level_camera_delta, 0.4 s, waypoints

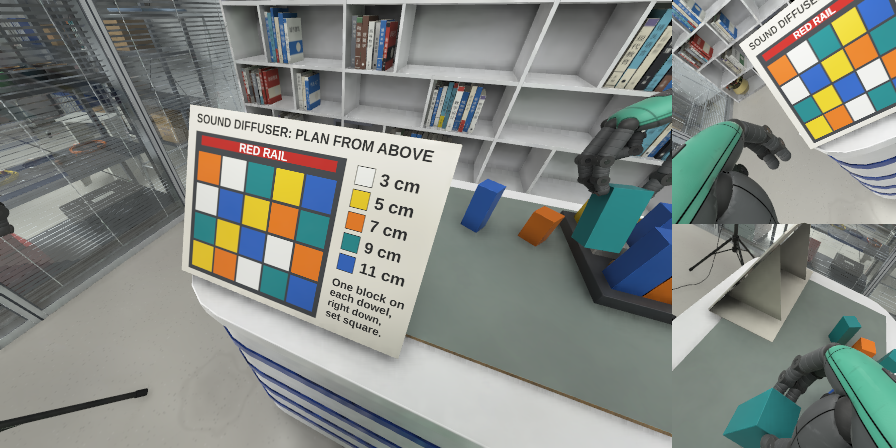R 393 180 283, -3 95 -32, -94 9 34, 35, tips 15 20 124, 24 70 125, 6 70 126, -10 43 56, -22 42 51. L -314 138 121, 1 100 0, -20 0 -98, 62, tips 15 -8 124, 24 -86 125, 6 -86 125, -10 -40 66, -21 -39 60. Base. Head 0 22. Camera 390, 0 66 75, 100 0 0

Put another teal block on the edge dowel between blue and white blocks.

R479584499493500503485t501513497i499493498m499493498r500500500l500500500 L500500500t500500500i500500500m500500500r500500500l500500500 B500500500
